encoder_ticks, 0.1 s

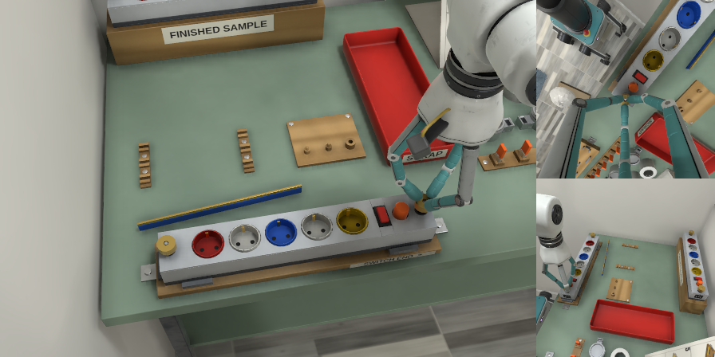R joints 129 51 -110 138 106 -79 82, 441 -150 87, 1 0 -100, 100 1 1, 8, tips 0 -11 200, 8 5 199, -10 4 199. Torso joints 243. Camera 125 138 645, 58 -14 -80, -27 -96 -2
3518,2625,791,3623,3253,1149,2985,8,0,-11,200,8,5,199,-10,4,199,243

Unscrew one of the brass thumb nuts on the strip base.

3494,2628,813,3625,3243,1134,2583,9,0,-11,200,11,4,200,-8,7,200,242
